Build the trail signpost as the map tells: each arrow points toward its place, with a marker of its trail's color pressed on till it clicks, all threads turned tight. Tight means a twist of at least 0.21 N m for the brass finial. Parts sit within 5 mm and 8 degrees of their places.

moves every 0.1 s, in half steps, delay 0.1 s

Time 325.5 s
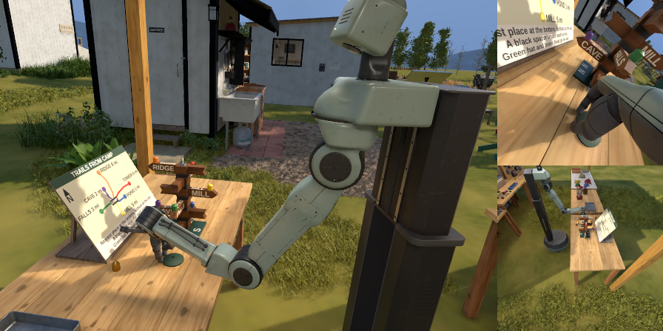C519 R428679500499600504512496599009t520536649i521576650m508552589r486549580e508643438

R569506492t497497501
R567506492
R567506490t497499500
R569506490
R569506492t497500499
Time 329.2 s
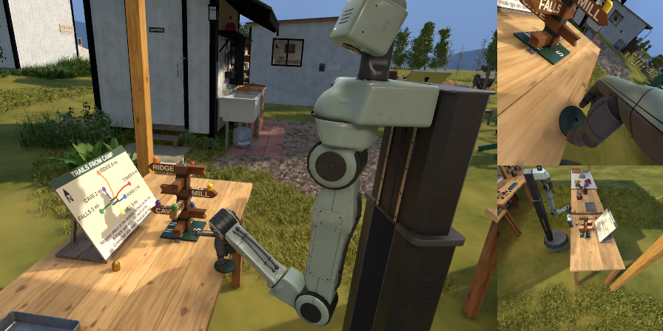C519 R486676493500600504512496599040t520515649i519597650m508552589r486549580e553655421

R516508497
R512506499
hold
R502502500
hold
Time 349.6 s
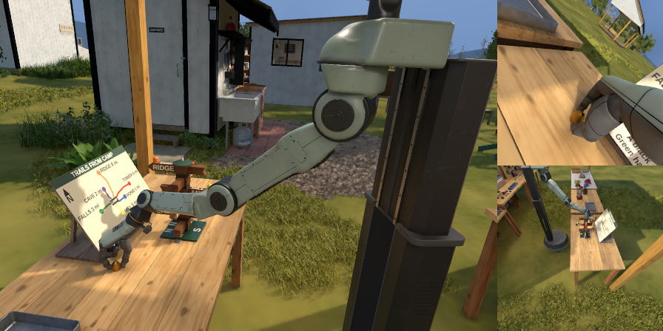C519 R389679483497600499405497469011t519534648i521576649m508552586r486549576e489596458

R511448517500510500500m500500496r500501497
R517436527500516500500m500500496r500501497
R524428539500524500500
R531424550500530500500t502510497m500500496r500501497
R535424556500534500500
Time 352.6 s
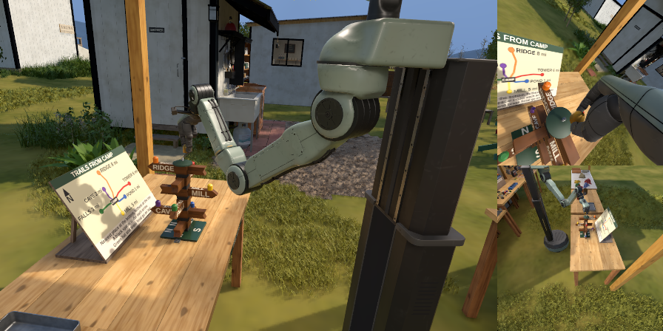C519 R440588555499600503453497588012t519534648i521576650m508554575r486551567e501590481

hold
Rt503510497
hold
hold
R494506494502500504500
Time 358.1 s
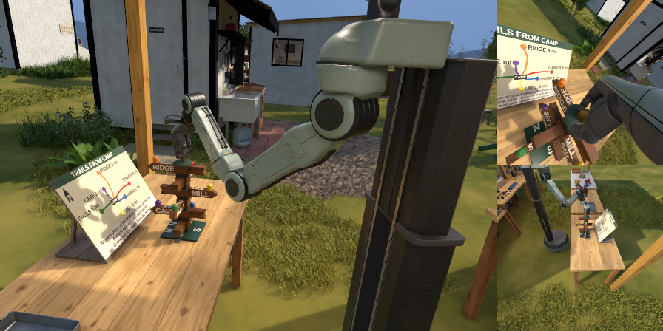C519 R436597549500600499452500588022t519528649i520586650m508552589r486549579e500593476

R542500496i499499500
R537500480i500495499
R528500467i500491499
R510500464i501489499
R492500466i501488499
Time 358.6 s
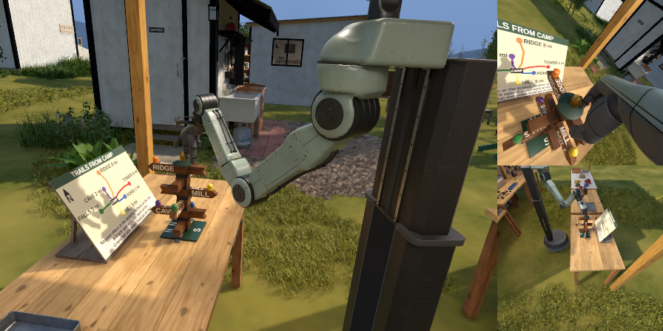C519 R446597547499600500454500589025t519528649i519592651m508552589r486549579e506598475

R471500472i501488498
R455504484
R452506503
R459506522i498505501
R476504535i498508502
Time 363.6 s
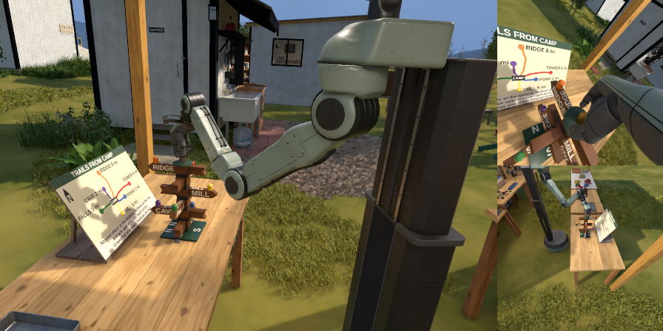C519 R434597551500600500453500588026t519528649i518595651m508552589r486549579e500592477

R517500511t500506500i501510499
R506502504t500509500i500507500
Rt500511500i500496500
R500502500t500504500i500491500
Rt500498500i500489500
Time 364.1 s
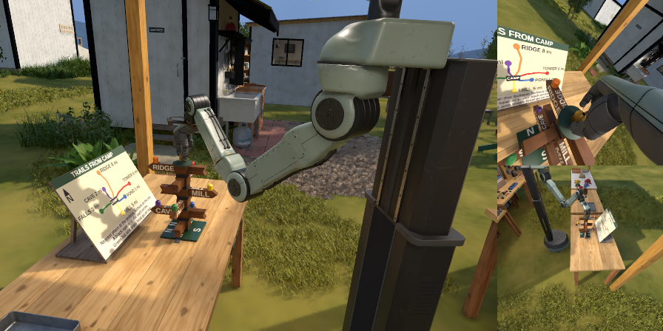C519 R436597553498600502453497588020t519536649i519597650m508552589r486549579e502594477

Rt501497499i501489500
R500500502500504500500i501489500
R500500500500510500500i501489500
R500498498500520500500t500499500i501489500
R500498498500530500500t500499500i501494500
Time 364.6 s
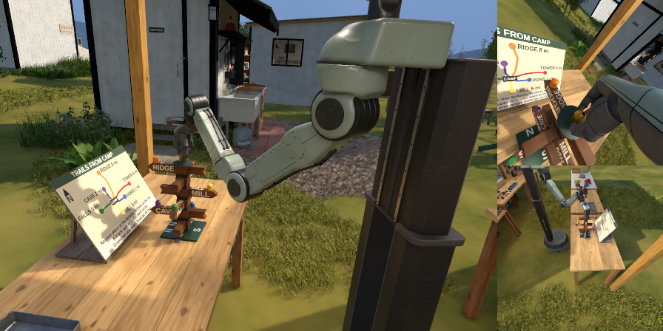C519 R437597553498600503458497591014t520533649i520580650m508552589r486549579e502594477

R498500500500536500500i500496500
R500500500500538498500t501509498i502489497m500500499r500500499
R500500498500538498500t502524493i504476491m500500497r500500497
R500500498500538500500t504538485i507462482m500500496r500500496
R500498498500538500500t506542482i508459479m500500496
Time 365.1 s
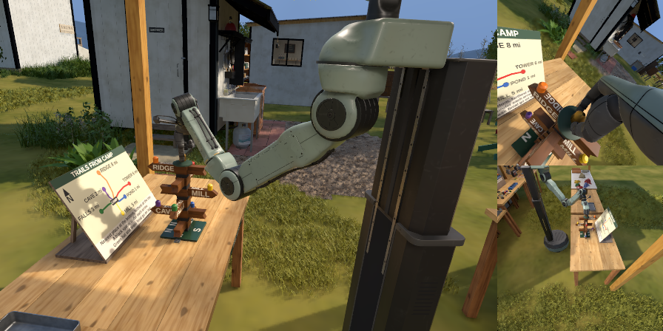C519 R436597553499600503492497600010t518535648i522575650m508552587r486549577e496591475

R502498498500538498500t508542482i508458479m500500496r500500497
R504498498500538498500i507459479m500500496r500500497
R506498498500538498500m500500496r500500497
R508498496500538498500t512541482m500500496r500501497
R506498496500536498500
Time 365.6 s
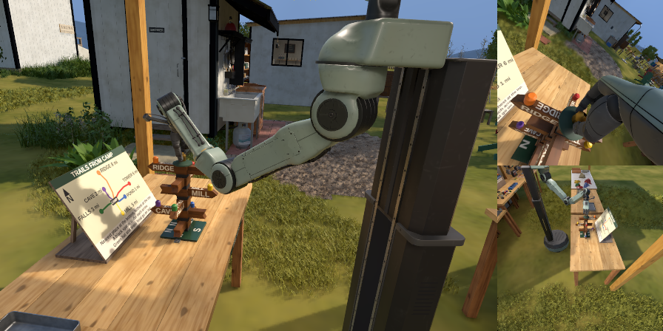C519 R436597554500600503527497596007t514536648i523573650m508552581r486549572e490586474

R506498496500524498500t513541482m500500496r500501497
hold
R508496494498502500500t515541481m500501498r500501497
hold
Rt513534487i504467485m500501499r500501499
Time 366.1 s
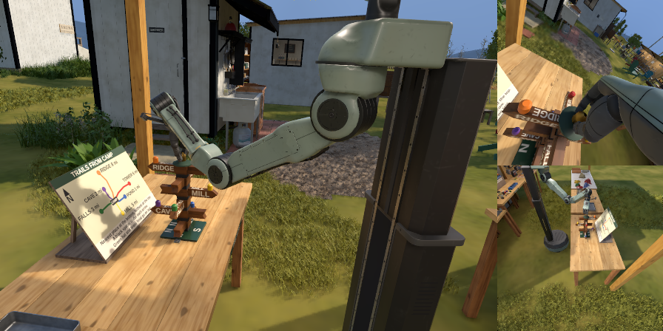C519 R436598554501600504540496592007t514537647i523573650m508553576r486551568e487582474

R508496496498500500500t505513497i501487496m500499500r500500501
R506496496498498500500t499500500i500499500r500499501
R506496496498494500500t499500500i500501500r500499501
R506496496500488500500t500500499
R506498498500484500500t500500499i500499499
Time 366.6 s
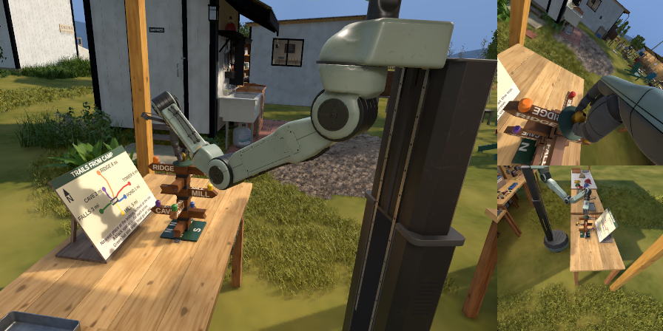C519 R436597553500600503536497593011t513534648i523577651m508552576r486550569e487582474

R502498498498478500500t500498499i500500499
R500498500500472500500t501494500i499504499m500500503r500499503
R500500500500468500500t504494501i498506499m500500507r500499506
R500502498500464500500t505497501i497505500m500499508r500499507
R500500500500464500500t504500501i498502500m500500508r500499507
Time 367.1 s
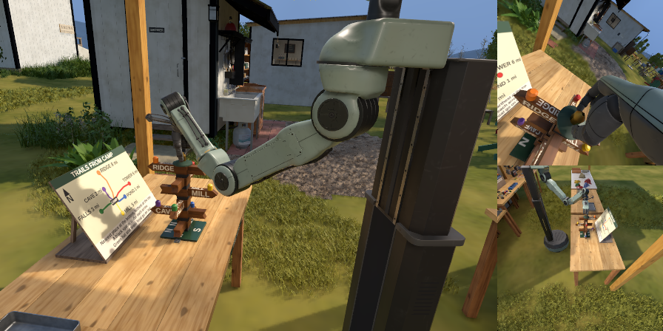C519 R436597553500600503511497599019t516529648i522582650m508552581r486549573e491587474

R502500500500464500500m500501506
R502498500500464500500m500500503r500500503
R502500500500464502500t501500500m499501502
R500500500500466502500r500500501
R500500500500466500500m500501501
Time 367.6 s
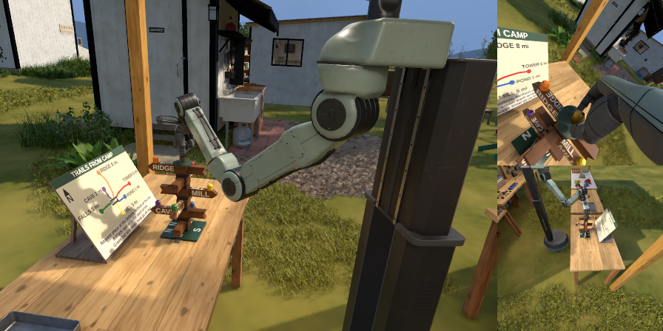C519 R437597553499600503476497597019t519529648i520583650m508552588r486549579e497592475

R502500500500466500500t500501500i499500500m500500501
R500502500500472502500t500504500i500497500
R500502500500482502500t500508500i500493500
Rt500510500i501490500
R500500500500498500500t500503500i500495500
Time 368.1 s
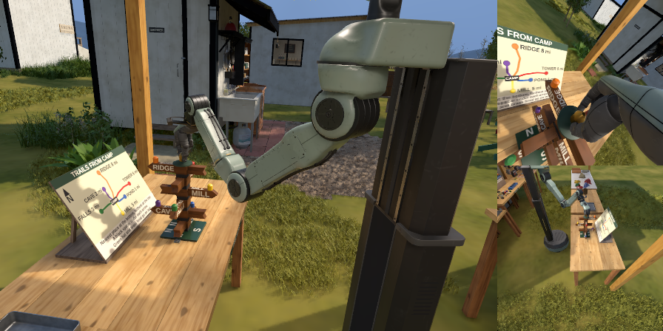C519 R437597553498600503453496588012t519534649i520579650m508552589r486548580e502594477

R500500500t501509497i501492497m500500499r500500499
Rt503525491i504477491m500500497r500500497
R500500500498504500500t505539482i507463482m500500496r500500496
R500498500500510500500t505540482i507463482m500500496
R498498500500520500500t505541482i508461482m500500496r500500497
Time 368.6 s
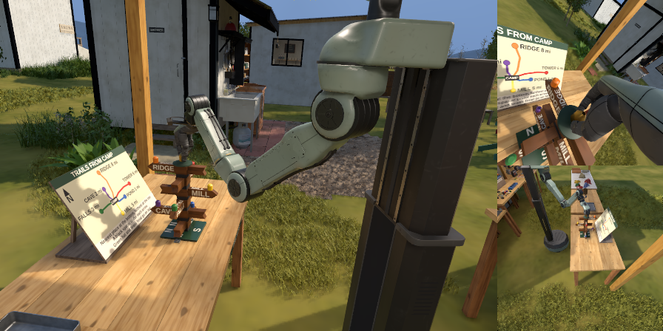C519 R437598553498600502455497589008t520537648i521576649m508552586r487548576e502594477

R498496500500530500500i507462482m500500496r500500497
R498498500500536500500m500500496r500500497
R502498500500538500500t508541481m500500496r500501497
R502498500500538498500t510541481m500500496r500501497
R502496500500540498500
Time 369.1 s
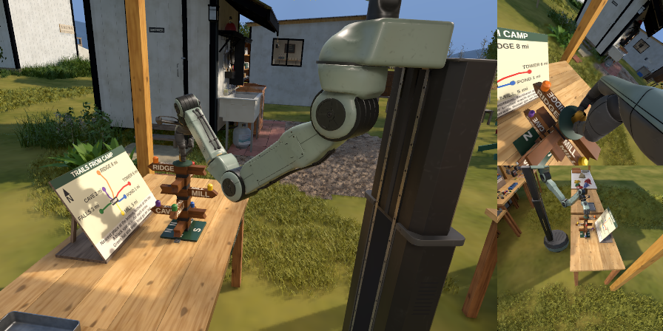C519 R436598553498600503484497599007t513538647i521575649m508553580r486549572e498592475

R504496500500540500500t514541481m500501497r500501497
R506496500500538498500
R506496498500538498500t519541482m500501498r500501498
R506496498500540498500
R506496498500540498500t520541481r500502499
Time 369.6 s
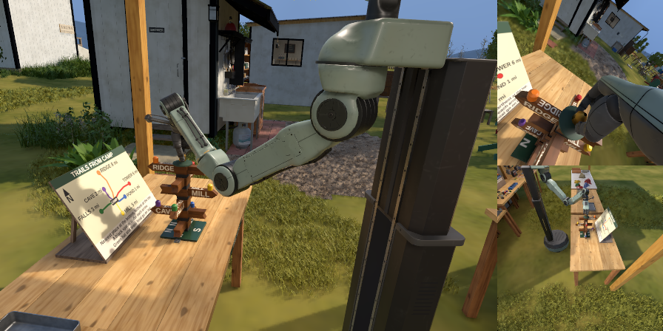C519 R436598553500600503520497598007t510538647i522574649m508554576r486550568e491588474

R504496496500538498500
R504496496498524498500t522541481i506465483
R506496496498510500500
R506494496t524541481
hold
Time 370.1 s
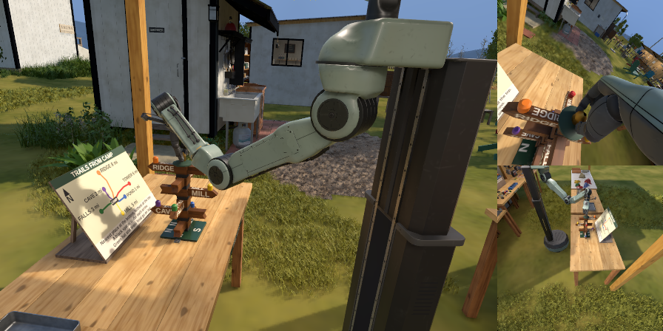C519 R436598554500600504539497592006t509538647i523573649m508554576r486552567e487583474

Rt520534486i503471487
Rt508514497i500488496
Rt499500500i499500500
R500494500t498499500i496501500
hold
Rt501500499i499500499
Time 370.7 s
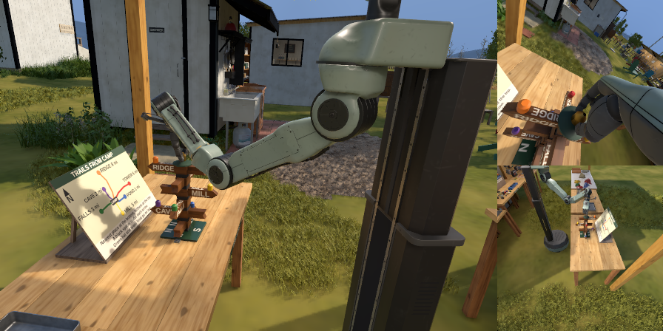C519 R436597553501600503540497592009t508536647i524575650m508554576r486552567e487582474

R502494498t500500499i499500499
R496488500t501495499i499503499m500500501r500499501
R488478503t506489501i497510500m500499506r500498506
R482464505t509486501i497516500m500500507r500497508
R480454507t508488502i498515501m500500507r500497508
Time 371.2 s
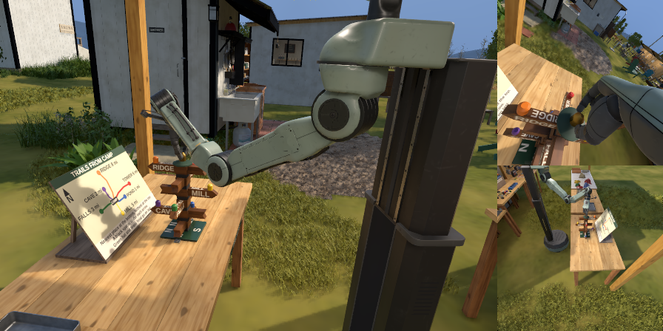C519 R435594554501600503540497591017t510531647i522581649m508553578r487551569e486580475

R478448507i499508501m500500507r500499506
R475448509t502497501m500499506r500500504
R478454507i500499500m500499505
R482462505t501500500i500498500
R488474503m500500501r500500501
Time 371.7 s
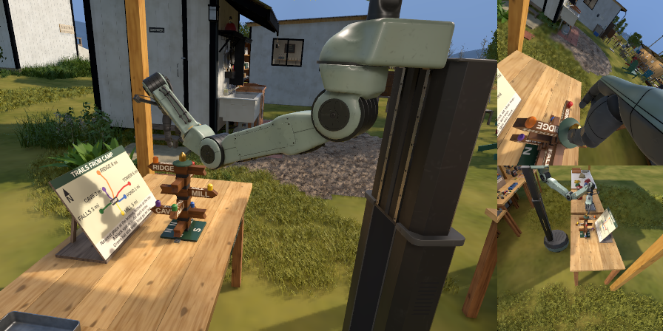C519 R430582556501600503540497591036t518519649i519595650m508552588r487549578e480567479

R494482504
R496490502
hold
hold
hold
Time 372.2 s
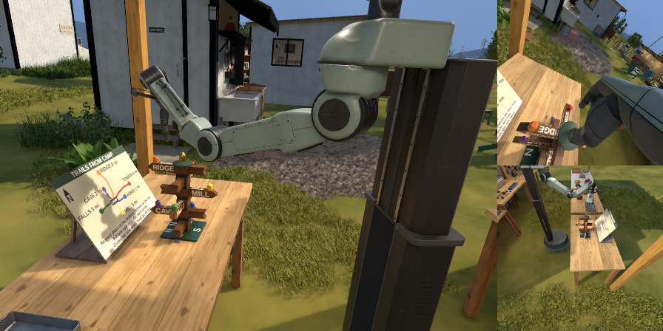C519 R427577557501600503540497591034t519519649i520593650m508552589r487549580e478562479

hold
hold
hold
hold
hold
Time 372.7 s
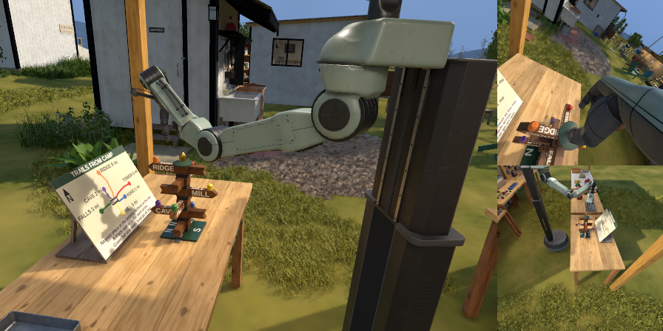C519 R427577557501600503540497591034t519519649i520593650m508552589r487549580e478563479

hold
hold
hold
hold
hold
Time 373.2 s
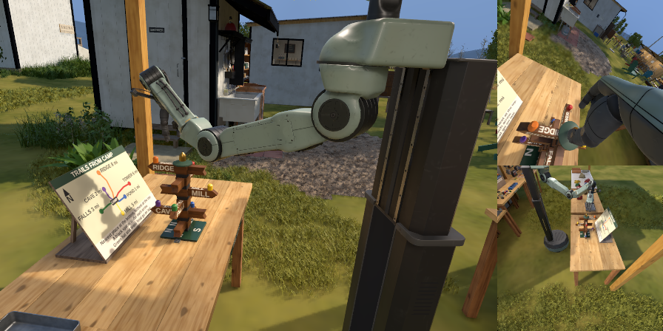C519 R427577557501600503540497591034t519519649i520593650m508552589r487549580e478563479

done
